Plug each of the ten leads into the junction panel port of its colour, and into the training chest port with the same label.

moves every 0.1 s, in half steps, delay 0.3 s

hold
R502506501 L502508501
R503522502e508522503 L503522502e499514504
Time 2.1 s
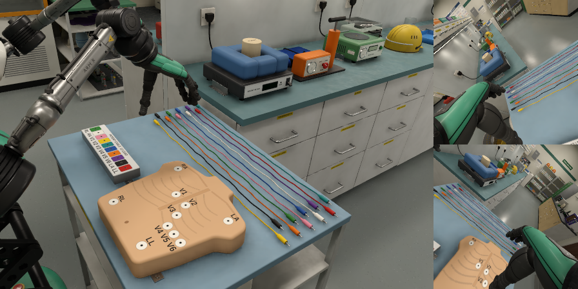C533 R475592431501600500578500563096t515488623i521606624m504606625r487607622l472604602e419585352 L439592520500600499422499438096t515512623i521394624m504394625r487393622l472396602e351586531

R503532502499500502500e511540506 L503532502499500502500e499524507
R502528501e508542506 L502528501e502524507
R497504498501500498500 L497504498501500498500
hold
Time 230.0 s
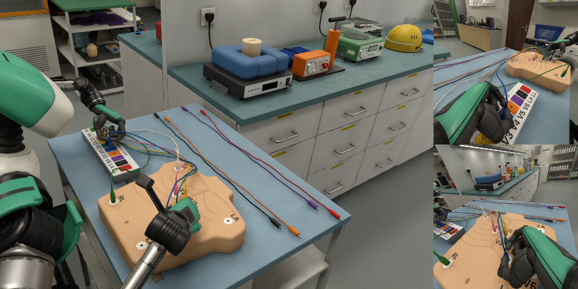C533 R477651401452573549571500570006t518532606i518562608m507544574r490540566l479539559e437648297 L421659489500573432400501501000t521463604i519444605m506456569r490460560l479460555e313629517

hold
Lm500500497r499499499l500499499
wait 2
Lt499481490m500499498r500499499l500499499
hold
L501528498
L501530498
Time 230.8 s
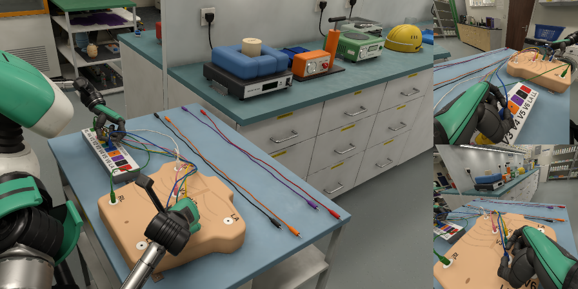C533 R477651401452573549571500570006t518532606i518562608m507544574r490540566l479539559e437648297 L421659489500574432400501501000t521464604i519444604m506455563r490458556l478458551e313629517

L500532500
L500534500t499480490i503517492r500499500
hold
Lt499479489i503518491
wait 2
L501518498t499480490i502517492m500500501
L501504498t498488496i501509497m500501504r500501502l501501503
L500494497t496499501i499498502m500502507r500502506l501503505
R503494500498500499500 L498484499500500500500t496504501i498493502m500500506r500502509l501502507
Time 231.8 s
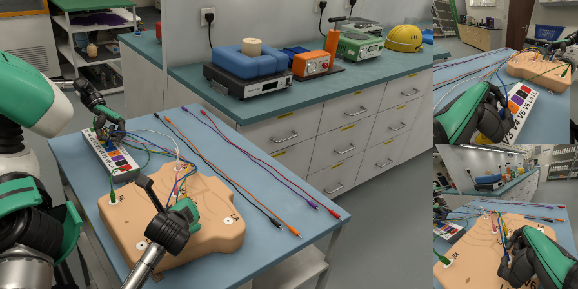C533 R477651400452573549571500570006t518532606i518562608m507544574r490540566l479539559e437648297 L421659489500574432400501501000t522464604i520444604m506455563r490457556l478458551e313629517

R508474489492502494500 L500464510509498501500t496505501i498492502m500500505
R519454481485504489500 L501446526518494506500t499505501i499495501m500500503l500500503
R532448476479504485500e545474510 L504442542527492507500i500499500m500500502l500500502
R547452477474504481500 L510446554531490508500m500500502
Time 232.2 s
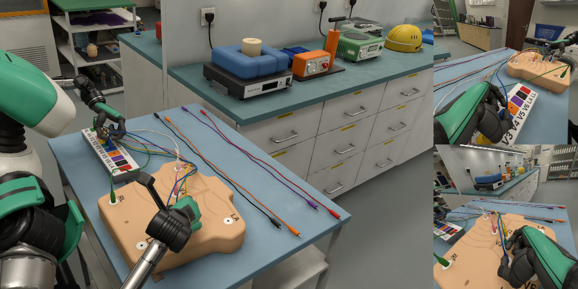C533 R478650401453574548572500570006t518532606i518562608m507544574r490540566l479539559e437648297 L421656490499574433400500501002t518465606i518441607m506456570r490459564l479461557e313629517

R561464490473506480500 L521456560533490509500t500499500m500500502
R571478508471506482500 L532466561535490510500t500499500
R579488518471506482500 L540474564535490510500
R582492523473506480500 L544478565536490509500e564486527
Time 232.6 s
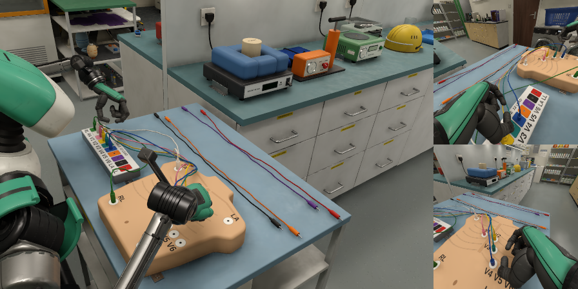C533 R486639396464586536574502567006t518532606i518562608m507544574r490540566l479539559e446642299 L422645500499586450400495494007t517468606i518438608m506456573r490459566l479461560e317628519

R582496523474508478500 L543480563537488510500
R581498522472508477500 L541484562537488510500
R578504522471506479500 L542492558536490509500
R577512524473506480500 L540502557536490509500
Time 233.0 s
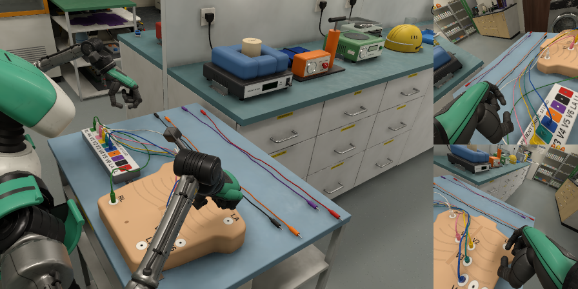C533 R504636399478596518578506563006t518532606i518562608m507544574r490540566l479539559e460630306 L431640515495596473402491484006t517468606i518438608m506456574r490459566l479461560e330626525

R572520523473506480500e536468546 L540512554537490510500
R568526522472506477500e533468549 L539520551537490510500
R565532523472506477500 L537528547537490510500
R562540520473506480500 L536538546537490510500
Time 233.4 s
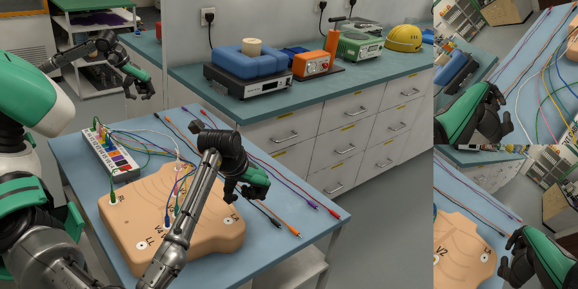C533 R521637403493600499582507557006t518532606i518562608m507544574r490540566l479539559e471621316 L439638529489599498404489473006t517468606i518438608m506456574r490459566l479461560e343623528

R559546521473506480500 L535546543536490509500
R558550522472506477500 L534552542536490509500
R556554521472506477500 L535554540536492509500
R555554520474506478500e523492557 L535556540537492510500e541506498
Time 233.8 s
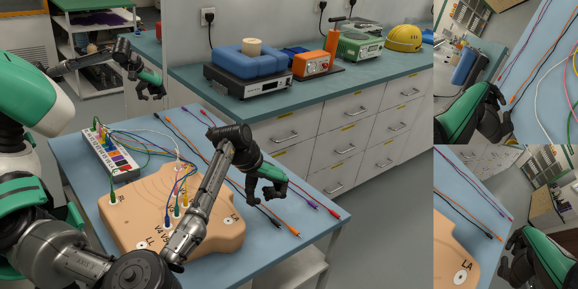C533 R536644407507597478585506552006t518532606i518562608m507544574r490540566l479539559e478616327 L447644540481595524408491463006t517468606i518438608m506456574r490459566l479461560e353622529

R555554520473506480500 L533558539536490509500e542506496
R551552518474506481500 L532554538533490509500
R542544513479504485500 L525546530527494507500
R530534510484502488500 L517534520521496505500
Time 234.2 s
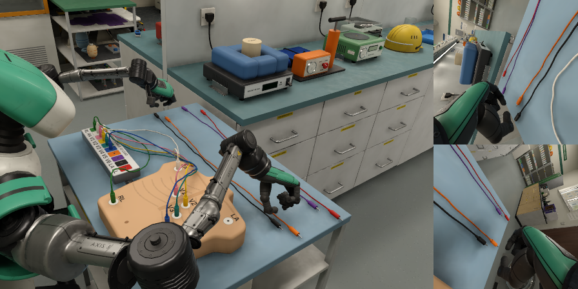C533 R548654411520588458588503547006t518532606i518562608m507544574r490540566l479539559e484614339 L454655550472584546411495454006t517468606i518438608m506456574r490459566l479461560e361624529

R516518505 L510518510
R504506501498500496500 L503506502504500501500
hold
R498500499
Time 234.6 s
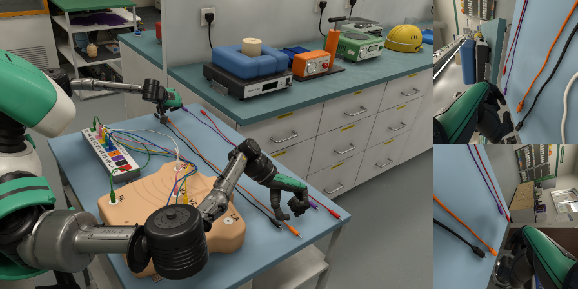C533 R557662413527579445590501544006t518532606i518562608m507544574r490540566l479539559e487614350 L459663556465574558414499449006t517468606i518438608m506456574r490459566l479461560e369626528

hold
hold
E493500
E476500
E459500
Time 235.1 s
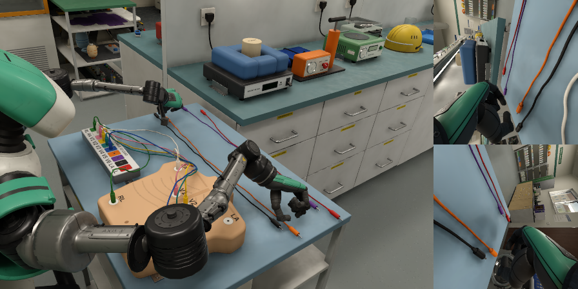C533 R557662413528579445590500544006t518532606i518562608m507544574r490540566l479539559e488614351 L459663557466573559414500449006t517468606i518438608m506456574r490459566l479461560e370626528

E457500
hold
hold
hold
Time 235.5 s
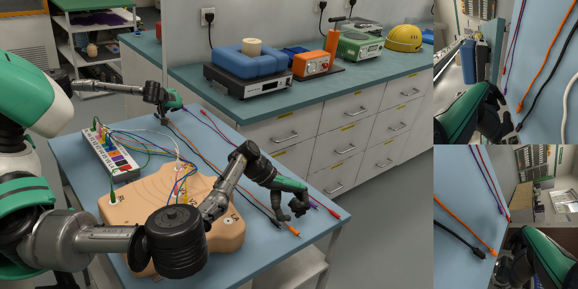C533 R557662413528579445590500544006t518532606i518562608m507544574r490540566l479539559e488614351 L459663557466573559414500449006t517468606i518438608m506456574r490459566l479461560e370626528

hold
hold
hold
hold
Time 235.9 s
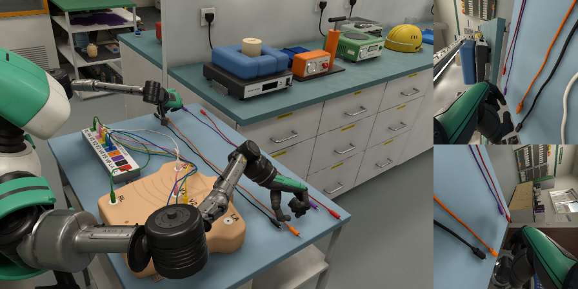C533 R557662413528579445590500544006t518532606i518562608m507544574r490540566l479539559e488614351 L459663557466573559414500449006t517468606i518438608m506456574r490459566l479461560e370626528

R502520496 L498520504500496500500
R503540495500498500500 L497540507500494500500t500497498i500504498m500500499r500500499l500500499
R505542494 L498544508t500499500i500502500m500500501r500501500l500501500
R505532494 L498532508500498500500t501497499i501503499m500500499l500500499
R503524493 L495524506500498500500t500500501i500500501m500500501r500500501l501500500
R502520492 L495520506t500497499i500503499m500500499r500500499l500500499
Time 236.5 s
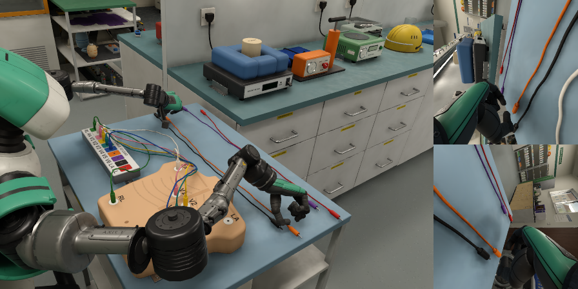C533 R557667412528579445589500545006t518532606i518562608m507544574r490540566l479539559e488616350 L459668557464573558415500448004t517467606i518439607m506456574r490459566l479461560e371628528

R501512494 L496512503t500501501i500499501m500500501r500500501l500500501
Lt500502501i500499501
R501506498t500500501 Lr500500501
Rt500502501i500498501 Lt501500500i500501500
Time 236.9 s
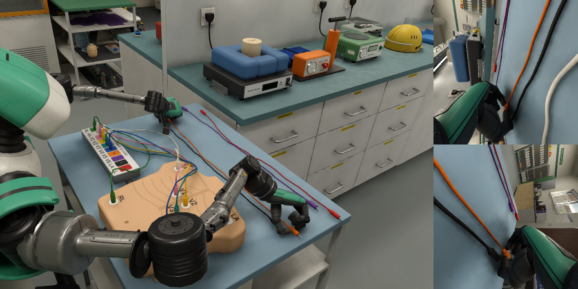C533 R558672411528579445589500545006t517532606i518562607m507544574r490540566l479539559e488618350 L458673559463573558416500446001t517465606i518441607m506456574r490460566l479461559e370630528

Rt500504501i500496501 Lt501494498i501506498m500500498r500500498l500500498
Lt502489495i502510495m500500497r500500497l501500497
Rt501503500i501495500 Lt502488494i502511494m500500497r500500497
Rt501500499i501498499 Lm500500497r500500497l501499497
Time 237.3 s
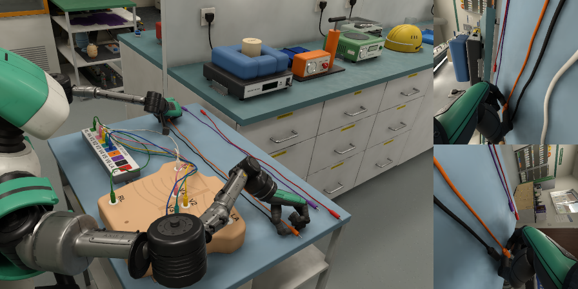C533 R558672411528579445589499545004t517533606i518561607m507544574r490540566l479539559e488619350 L458673559464573558416500446002t517465606i518440607m506456574r490460566l479461560e370631528

Rt501505496i501493496m500500498r500500498l500500498 Lm500500497r500500497
Rt501510494i502489494m500500497r500500497l501500497 Lt502488494m500500497r500500497l500500498
Rt501511494i502489494m500500497r500500497 Lm500500497r500500497l500500498
Rt501512494i502488494m500500497r500500497l501501497
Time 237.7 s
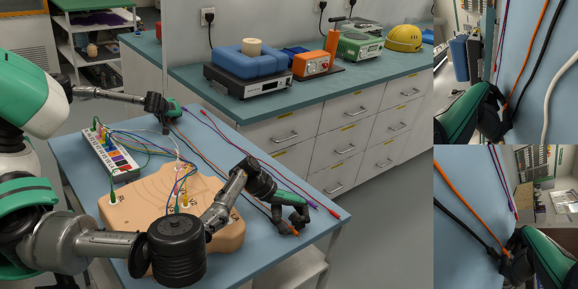C533 R559672411529579445589499545001t517535606i519559607m507544574r490540566l479539559e488619350 L458673559464573558416500446000t517464605i518441607m507456570r490460562l479460556e370631528

Rm500500497r500500497 Li502512494m500500497r500499497l500499498
Rm500500497r500500497l500500498
Rm500500497r500500497l500500498 Lm500500497l500499498
Lm500499498r499499499
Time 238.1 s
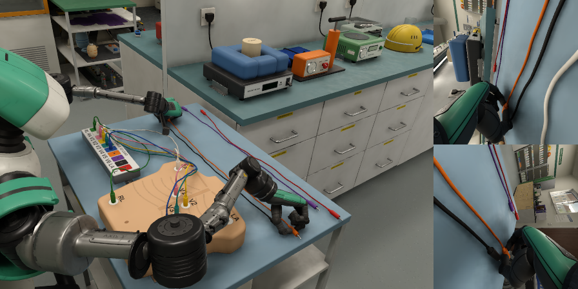C533 R559672411528579445589499545001t517536605i518559607m507544569r490540561l479540555e488619350 L458673559464573558416500446000t517464606i518441607m507456566r491460559l479460553e370631528

R497502501m500500497r500501498l500501498 L500502500
R494484504501498503500 L501482494497500501500
R489460508500498504500e495480497 L502460487m500499499r500499499l500499499e500480500
R486440506503498504500t501510495i502489494m500501498r499501498l500501499e495472497 L502440483496502498500t501489494i502510494e501472498
R482436505503496504500t501506497i501493496 L502436479495502497500t501493497i501507497r500499499e501474498
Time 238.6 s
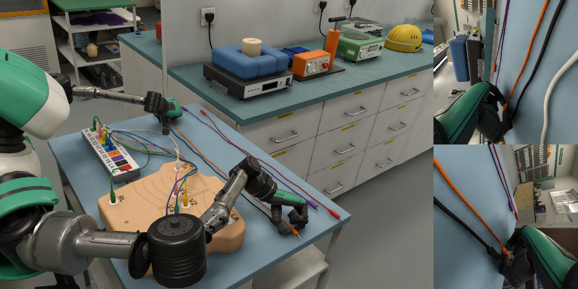C533 R558672411528579445589500545001t517536606i518558607m507544565r491541558l479541552e488618349 L458673559463573557416500446001t517464606i518441607m507455563r490459557l478459551e370630528

R481432502504496506500t501504498i501495497 L500430473492502498500t501495497i501505497r500499499
R482430500505496509500r500502499 L500428467492502498500
R480422495505496509500 L501420465490502497500
R476420490505494509500e486472482 L498416459488504497500i501505498
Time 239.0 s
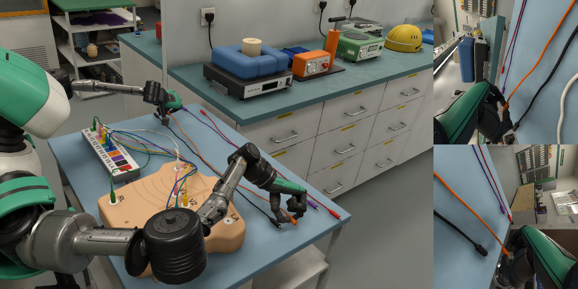C533 R556662412527580447588501547001t517535606i518558608m507545563r490541556l478542551e487614348 L458663555465575556415499447001t517464606i518441608m507455562r490458556l478458551e370626528

R472418489508492511500 L493414454488504497500
R467422486509492513500 L486418451486504497500
R458432477510492516500 L478430445482504496500e493470497
R448440470512490517500t500506498i501493497 L468440438478506494500t500494497i501506497
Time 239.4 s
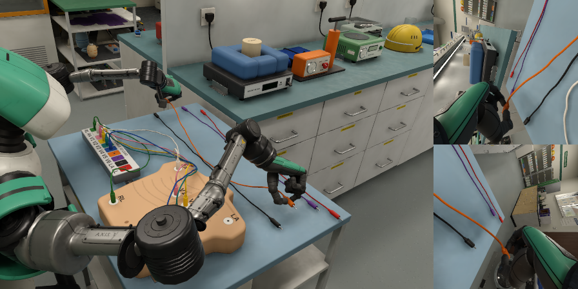C533 R550643412524584452586505551001t518535606i518558608m507545563r490543556l478542551e484608344 L459644546468581550414497450001t518464606i518441607m507455562r490457555l478458550e371619527

R439450461513488520500 L456450434476506495500t500492496i501507496
R430460457513488520500t500507497i501492496 L448458433474508494500t501491496i502508496
R427470454514488522500t501509496i502491495e475514446 L442470432472508493500t501490495i502509495
R427478454515486523500t501510495i502490494e472518444 L440478431472508493500t502488494i502511494
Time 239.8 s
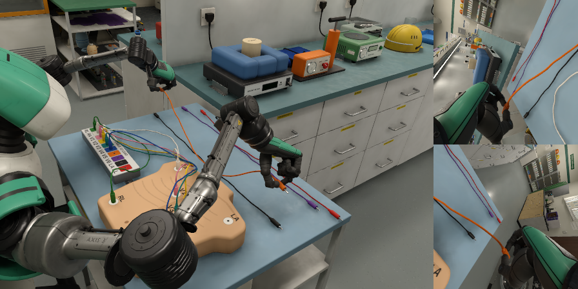C533 R542631407518590459582510557001t518535606i518558608m507545563r490543556l478542551e482608338 L455631535472587541412494453001t518464606i518441608m507455562r490457555l478458550e369615526

R429484454515486525500t501512494i502489493e472520448 L442484432472506493500t502487493i502512493
R431490458515486525500t501513493i503487492 L446490436470508494500i502512493
R439496466516486526500 L456494443468508493500
R447502472516484526500 L464500449468508493500
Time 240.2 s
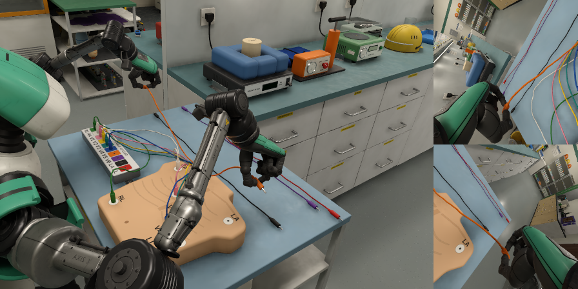C533 R526624398507595471574515566001t518535606i518558608m507545563r490543556l478542551e476611326 L443624520480594526409491460001t517464606i519441608m507455562r490457555l478458550e361614527

R456508481516484526500 L471504455470508492500
R462514486516486528500 L477508460470508492500
R467518491516486528500 L484512468468508493500
R473522496516484526500 L492516471468508493500
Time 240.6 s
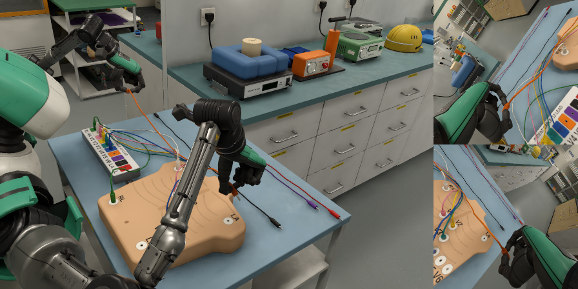C533 R511623390491598484561518577001t518535606i518558608m507545563r490543556l478542551e470618316 L433622505487599503406489469000t517463606i521441608m507455562r490457555l478458550e351617528

R477526502517484524500t501511494i503489493 L494520475470510492500
R480528504516486526500t500507497i501493496 L498520477470510492500t502492496i499509495e460514496
R482528505516486526500t500505497i500494496 L501522480470508492500t503493496i499508495e461514494
R484528506517484524500t501504498 L501522480470508492500t502495497i499507496
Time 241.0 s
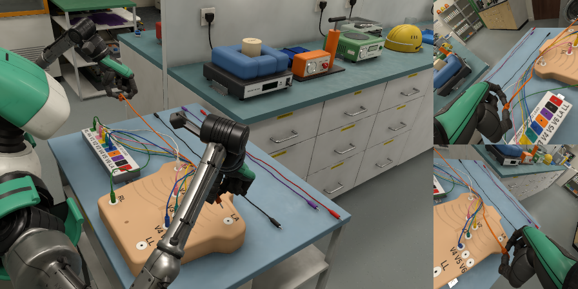C533 R504627389476597492549519585001t518535606i518558608m507545563r490543556l478542551e468622313 L430625497492598484404488476000t517463606i521441608m507455562r490457555l478458550e345621528

R484530506517484524500t501505498 L501522480470508492500i501506497
R483530507517486524500 L499522479471508491500i501505497
R483530507517486524500 L495524478471508491500
R481528506517486524500 L492524476470510492500
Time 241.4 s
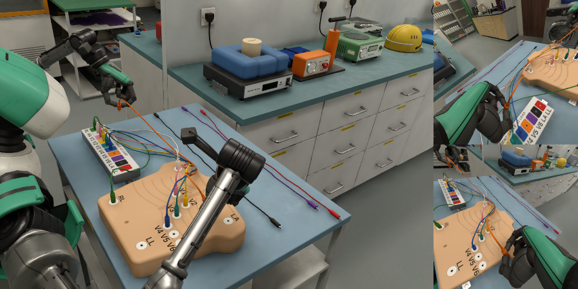C533 R500633391459591500536516592001t517535606i519558608m507545563r490543556l478542551e466625311 L430629492496593464402490486001t519464606i518442608m507455562r490457555l478458550e337624527

R475528506515486523500 L479522474472510493500
R471528506514486522500 L467524471473508491500
R466526506513488520500 L467540475477506493500i501506497
R463524502510490516500 L477558484482504496500
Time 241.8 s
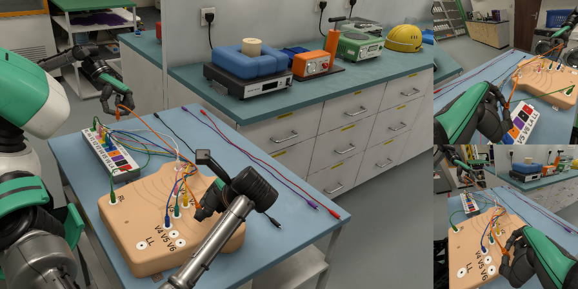C533 R495639392443582506523509597001t517535606i519558608m507545563r490543556l478542551e465627309 L429634486498583444400494494001t518464606i518441607m507455562r490457555l478458550e330628525

R466524501508494511500 L489568495486504497500
R469524505505496507500 L499568502490504497500
R469520505504496506500 L506558505495502497500t500493497
R470516503 L509546509496500498500t500492496i501507496
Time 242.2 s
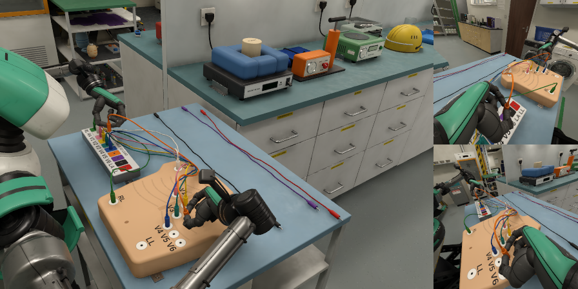C533 R488644393431572507513503599001t517535606i519558608m507545563r490543556l478542551e463629308 L424642480499572431400498499001t518464606i518441607m507455562r490457555l478458550e318628520

R479508501502500501500 L506526505t500491495i501509496
Lt501489494i502510495
Lt501488493i502511494
Lt501487493i502512493
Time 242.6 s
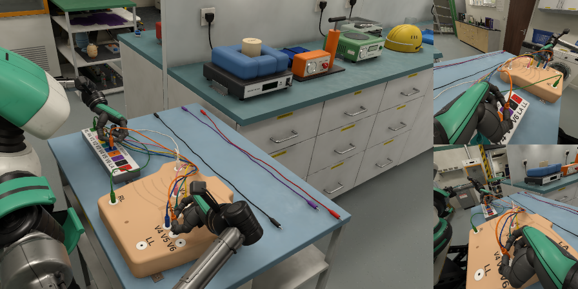C533 R481649394428569507510500600001t517535606i519558608m507545563r490543556l478542551e460631306 L424654481500568427400500501001t518464606i518441607m507454562r490457555l478458550e316628519

R500500500
hold
R500504500497500501500 L498502504499500497500
R500508500496500500500 L497506507498500495500t501488494i502511494
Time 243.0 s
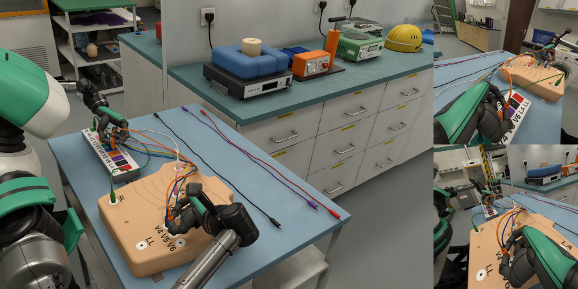C533 R480649394428568507510500599001t517535606i519558608m507545563r490543556l478542551e459631305 L425656481499568427400500501001t518464606i518442608m507454562r490457555l478458550e317629519

R499512502 L499510506497500496500t501490495i502509495
R499512502498502499500 L498512504497500496500t501488494i502511494
Lt501487493i502512493
L498504499t501487492
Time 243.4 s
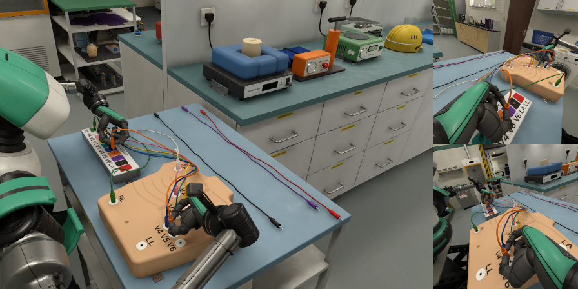C533 R480650394427568506510502599001t517535606i519558608m507545563r490543556l478542551e459631305 L425656482500568427400502501001t518464606i518442608m507454562r490457555l478458550e316628519

hold
hold
hold
hold
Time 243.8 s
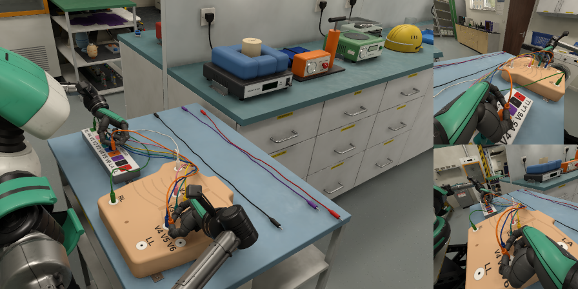C533 R480652394428569506511502599001t517535606i519558608m507545563r490543556l478542551e459632305 L425658483501567426400504501001t518464607i518441608m507454562r490457555l478458550e316628518

R498498499
hold
Rt502505498
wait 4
R500500500503498499500 L498500499499500502500
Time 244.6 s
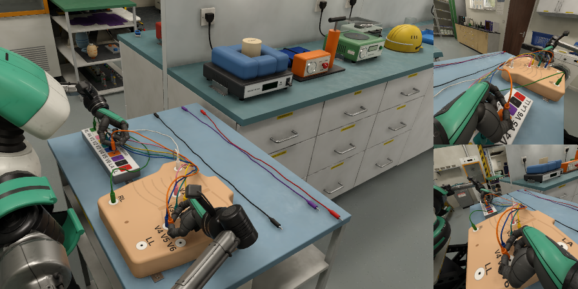C533 R480652394428569506511502599001t518535606i519557608m507545563r490543556l478542551e459632305 L425658483501567426400503501001t518464606i518441608m507454562r490457555l478458550e316628518

R498500499504498500500 L499500497
R497500501507498499500
R497500501507498499500
R500502500504498500500
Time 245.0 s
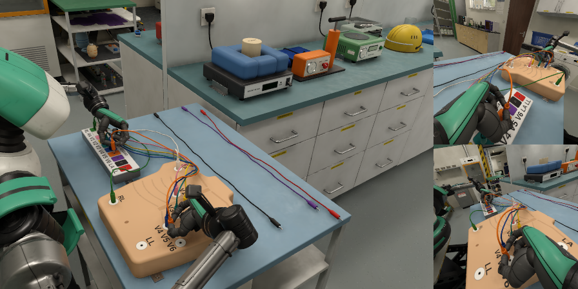C533 R480652394428569507510501599001t519535606i519557607m507545563r490543556l478542551e459632305 L424658483500567426400502501001t518464606i518441608m507454562r490457555l478458550e316629519

hold
R500502500
R500502500
R500504500
